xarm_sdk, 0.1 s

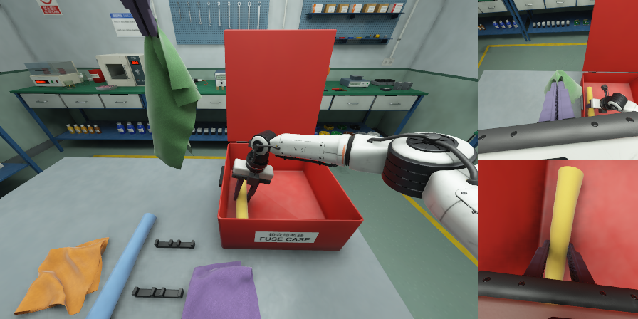R 568 -9 837, 6 24 -97, -1 -97 -24, 38. L 516 159 1342, 67 12 -73, 17 -99 -1, 2. Base. Head 0 36. Camera 158 0 1316, 81 0 -59, 0 -100 0
right.set_servo_cartesian([568.2, -9.3, 837.1, -166.0, -3.2, -1.3])
right.set_gripper_position(250)
left.set_servo_cartesian([515.5, 158.6, 1342.1, -179.4, -42.7, 9.2])
left.set_gripper_position(16)
base.move(0.0, 0.0, 0.0)
head.move(0.1, 36.1)

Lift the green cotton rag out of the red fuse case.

right.set_servo_cartesian([568.4, -15.5, 834.2, -166.0, -3.2, -1.3])
right.set_gripper_position(185)
left.set_servo_cartesian([515.1, 158.6, 1342.4, -179.4, -42.8, 9.2])
left.set_gripper_position(24)
head.move(0.1, 36.2)
